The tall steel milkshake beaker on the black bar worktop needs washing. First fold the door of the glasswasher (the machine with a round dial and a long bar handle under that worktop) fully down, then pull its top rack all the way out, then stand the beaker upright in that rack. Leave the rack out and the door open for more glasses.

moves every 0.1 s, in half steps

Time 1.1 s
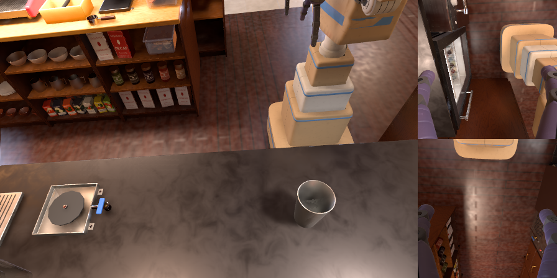C553 R566642533500600500501500400126t500426646i500574647e586560587 L567618441500600500499500600126t500575646i500426647e621552431

R503498503 L503498503
L503496500
L503496494500498503500
L502496483503494506500
L501496469508490510500
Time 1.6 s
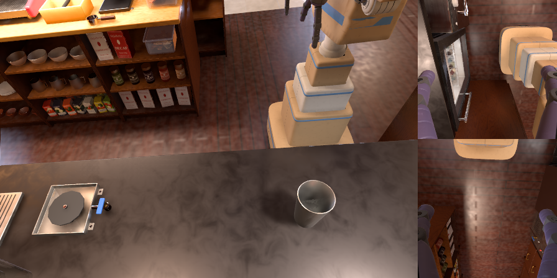C553 R566642533500600500501500400126t500426646i500574647e586560587 L567618438498600502497498600126t500575646i500426647e623553430

L499498456509486514500e528518469
L502502445512484516500e537524463
L504508433514480518500e542534454
L505516426516478520500e544544448
L505528421519476520500e545558441
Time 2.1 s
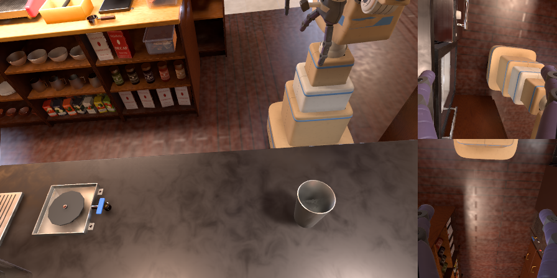C553 R566642533500600500501500400126t500426646i500574647e586560587 L566621421481597514482483597126t500575646i500426647e633560419

L504544422522476520500e541570440
L500562426523478519500e537582439
L494580438525480517500e527594441
L485596451525482514500
L473608473523488513500
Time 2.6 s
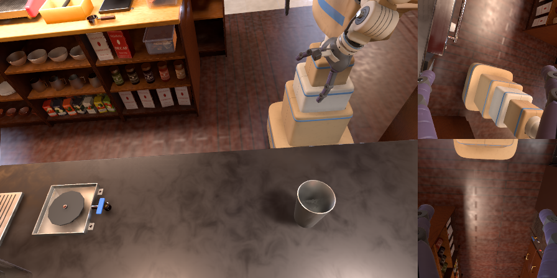C553 R566642533500600500501500400126t500426646i500574647e586560587 L563640405463588531470458585126t500575646i500426647e641582404

L460616496523494510500e481614456
L446624521520498508500e460616464
L431624546517506505500e441606473
L421614566510512504500e420592487
L416600580503516503500e409580498
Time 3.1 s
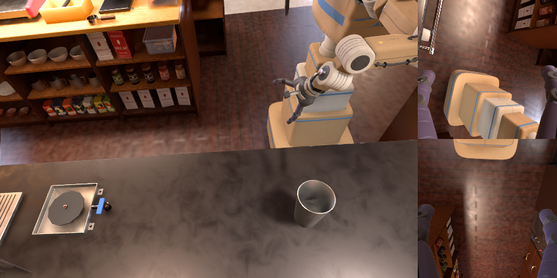C553 R566642533500600500501500400126t500426646i500574647e586560587 L547671414461580546476443579126t500575646i500426647e630609396

L414586592494522503500e400564509
L416570594486524503500e396538519
L415550590479526505500e391512528
L421536577472526507500e395496534
L425520561466526510500e400482538
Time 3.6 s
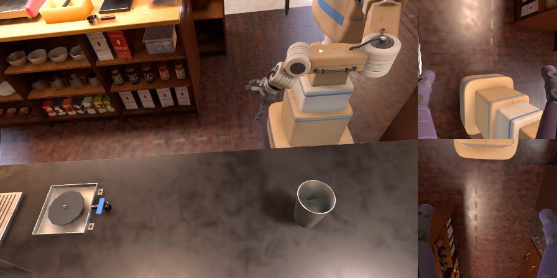C553 R566642533500600500501500400126t500426646i500574647e586560587 L525687436469586541497456590126t500575646i500426647e603617401

L428506546461526510500e409468547
L433492528459522512500e421458547
L438482511458520513500e434454545
L442470498457516515500e447450543
L450466490460514515500e455452543
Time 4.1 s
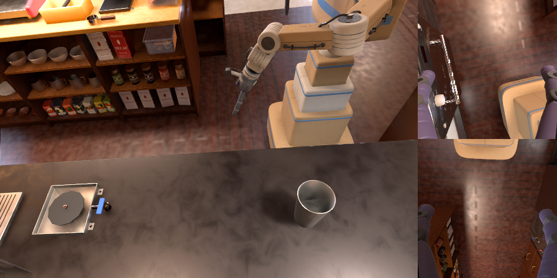C553 R566642533500600500501500400126t500426646i500574647e586559587 L508684439465592515517490598126t500575646i500426647e585607412

L455460484464510513500e466450540
L462458482469508513500e473456535
L471462481474506511500e484466526
L478468485479504508500e485478522
L488478489486502503500e489484517
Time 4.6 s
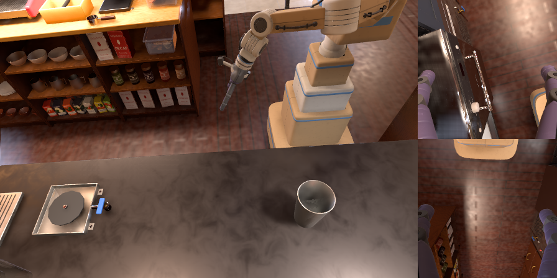C553 R566642533500600500501500400126t500426646i500574647e586560587 L500676434457590497523514596126t500575646i500426647e580597420

L494488497493500502500
hold
L503496503
hold
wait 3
L504494504
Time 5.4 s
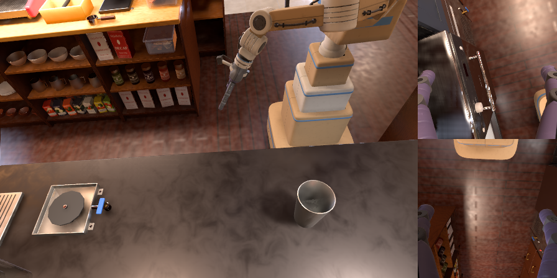C553 R566642533500600500501500400126t500426646i500574647e586560587 L499675433457590495523517596126t500575646i500426647e579595421

L506494505
L504494504
hold
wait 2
R503500503 L503498503
R503508503e491518498 L503506503e497516500
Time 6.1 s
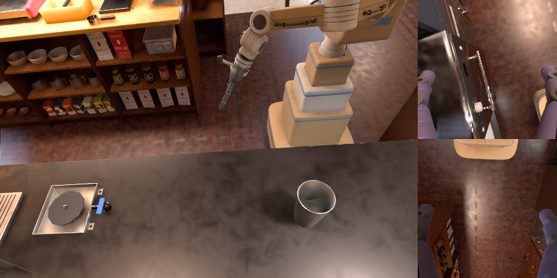C553 R566642533500600500501500400126t500426646i500574647e586560587 L499675433457590495523517596126t500575646i500426647e579595421

R503518503e486532498 L503516503e497530497
R501526501e484544496 L501526501e497540497
R501534501e486550495 L501534501e497546497
R503542503e486556495 L504542501e497552497
R503550503e481560497 L503548503e497556497
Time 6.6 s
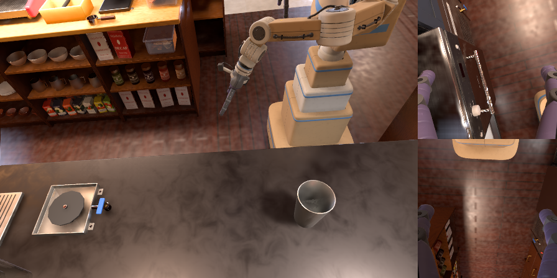C553 R566652533500600500501500400126t500426646i500574647e582570587 L499684433457590495523517596126t500575646i500426647e579605420

R503552503e481560497 L503550503e494556497
R503546503e487554496 L501544501e496552499
R503540503e490552496 L504540501e496550499
R503538503e491550498 L503538503e496548499
R503542503e490552496 L503540503e496550499
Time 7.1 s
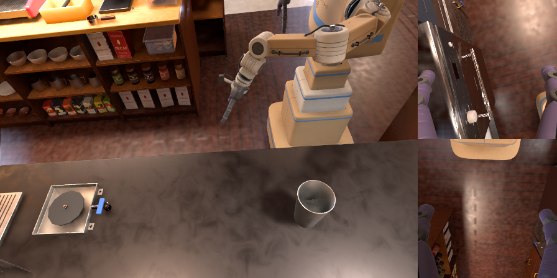C553 R566664533500600500501500400126t500426646i500574647e579584587 L499697433457590495523517596126t500575646i500426647e578618419

R503544503e490552496 L501542501e496550499
R503542503e490552496 L501540501e496550499
R503542503e490552496 L503540503e496550499
R503540503e490550496 L503538503e496550499
R503540503e491548495 L503540503e496548499
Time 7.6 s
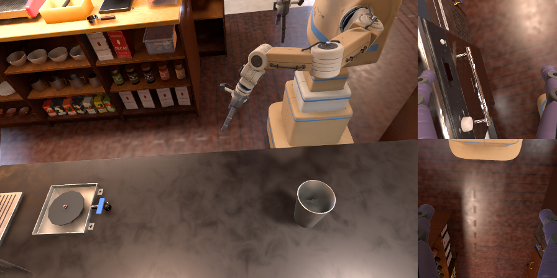C553 R566675533500600500501500400126t500426646i500574647e576597587 L499708433457590495523517596126t500575646i500426647e578631417

R501538501e493548496 L501538501e496548499
R501544501e490552496 L501542501e494552497
R501540501e490550496 L501538501e496550499
R503538503e490548496 L503538503e496548499
R503536503e491546498 L503534503e496546499
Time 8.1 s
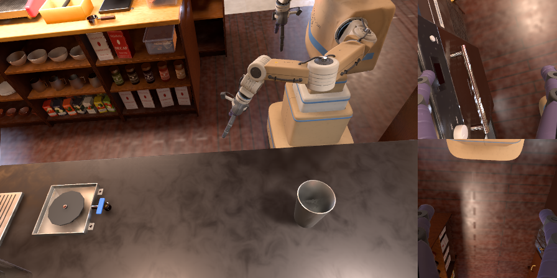C553 R566686533500600500501500400126t500426646i500574647e574609587 L499719433457590495523517596126t500575646i500426647e578643416

R503536503e491546498 L503534503e496546499
R503540503e490550496 L501538501e494548497
R503542503e490552496 L501540501e494550497
R501544501e490554496 L501542501e494552497
R503544503e490554496 L503542503e494556497
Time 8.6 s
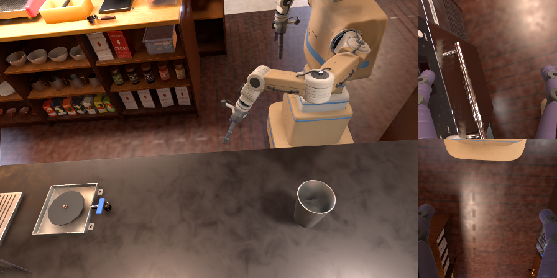C553 R566696533500600500501500400126t500426646i500574647e571622587 L499729433457590495523517596126t500575646i500426647e577655415

R503546503e489554498 L503544503e494558497
R504542501e491548498 L501542501e494556497
R503544503e491546498 L501542501e494556497
R501540501e493544499 L501538501e494554497
R501534501e496540499 L501532501e496550496
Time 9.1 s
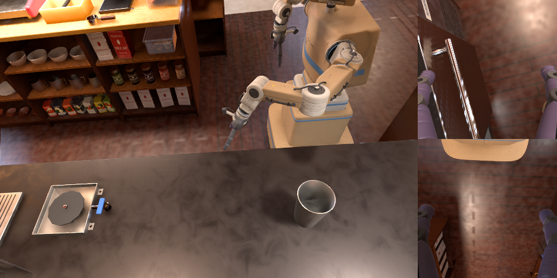C553 R566708533500600500501500400126t500426646i500574647e569634586 L499741433457590495523517596126t500575646i500426647e576669413

R503528503e499538499 L501526501e496548496
R503522503e499530499 L503518503e494542497
R503510503e499516499 L503508503e496528499
L501500501
hold
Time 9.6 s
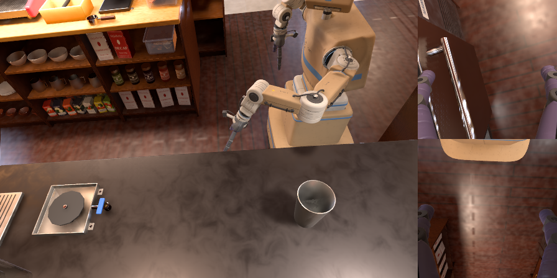C553 R566712533500600500501500400126t500426646i500574647e569640587 L499745433457590495523517596126t500575646i500426647e576677412

hold
hold
R501500501
L504500501499500501500t500492500i500508500
L506504497493496502500t500488500i500512500
L507510493485492502500t500489500i500511500
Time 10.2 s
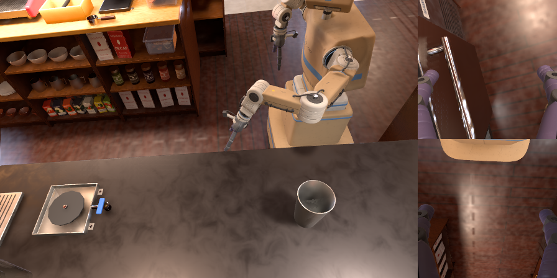C553 R566713533500600500501500400126t500426646i500574647e568640586 L499746433456590493522519596118t500567646i500433647e576677413

L507516490476490502500t500491500i500511500e478492518
L509520487473488503500t500493500i500511500e473484527
L508524483470486503500i500511500e466490531
L506530478470486503500t500495500i500511500e462494539
L502534474469486501500t500494500i500511500e457502547
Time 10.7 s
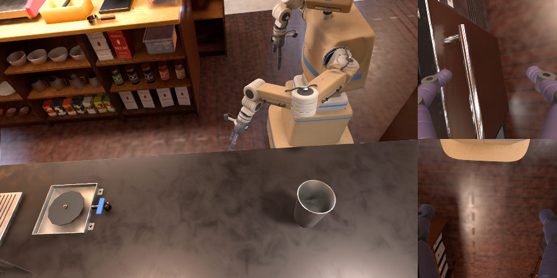C553 R566713533500600500501500400126t500426646i500574647e569640586 L501752428457584468511540591090t500556646i500449647e569675419

L500540467467486500500t500493500i500511500e454514550
L493550461469486501500t500492500i500511500e457536550
L487556455472488501500t500492500i500512500
L482558454480492501500t500492500i500511500
L481556456486494501500t500492500i500505500
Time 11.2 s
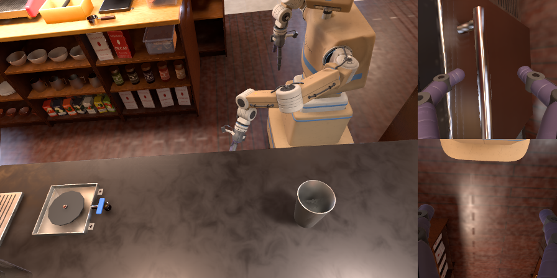C553 R566713533500600500501500400126t500426646i500574647e568640586 L498765417461573444502561579062t500544646i500466647e560683430

L481546461492498500500t500492500i500504500
L483536468496500502500t500489500
L486526477499500501500t500495499i500510498
L491518483i500501500
L497510492t500493499i500509498
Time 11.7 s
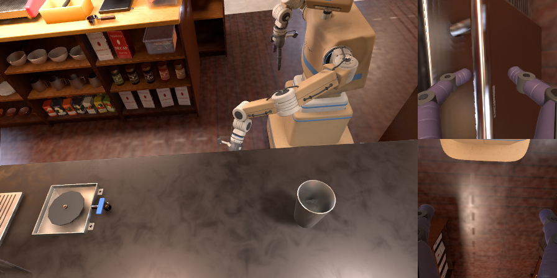C553 R566713533500600500501500400126t500426646i500574647e568640586 L493775409462571440500564577044t500534646i500473646e559690433

Lt500497500i500497500
Li500497500
Li500495501
Lt500492501i500508501
Lt500489500i500511500
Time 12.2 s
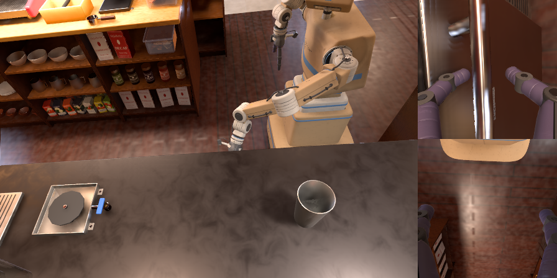C553 R566713533500600500501500400126t500426646i500574647e568640586 L493776408462571441500564577041t500529646i500472647e559691433

Lt500488500i500512500
Lt500487500i500512500
Lt500494498i500508497
Lt500485493i500524489
Lt500477486i500536477
